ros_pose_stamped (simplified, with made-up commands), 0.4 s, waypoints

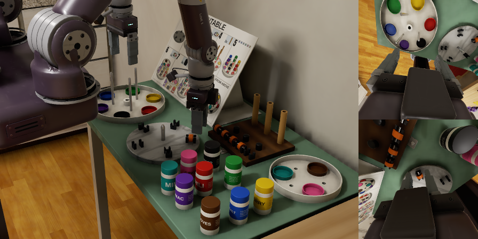R 443 -156 73, 0 0 -100, -83 -55 0, 35. L 388 144 202, 0 0 -100, 0 -100 0, 94. Base. Camera -275 -1000 704, 53 69 -48, 79 -61 0
right_pose: {position: {x: 0.4434, y: -0.1557, z: 0.0735}, orientation: {x: -0.881, y: 0.472, z: 0.001, w: 0.002}}
right_gripper: {position: 0.0349}
left_pose: {position: {x: 0.3884, y: 0.1436, z: 0.2016}, orientation: {x: 1.000, y: 0.000, z: -0.001, w: 0.000}}
left_gripper: {position: 0.0940}
base: {forward: 0.0000, left: 0.0000, turn_left: 0.000}

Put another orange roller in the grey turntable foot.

right_pose: {position: {x: 0.4728, y: -0.1970, z: 0.0813}, orientation: {x: -0.801, y: 0.599, z: -0.001, w: 0.002}}
left_pose: {position: {x: 0.3885, y: 0.1433, z: 0.2016}, orientation: {x: 1.000, y: 0.000, z: -0.001, w: 0.000}}
base: {forward: 0.0001, left: 0.0000, turn_left: 0.000}
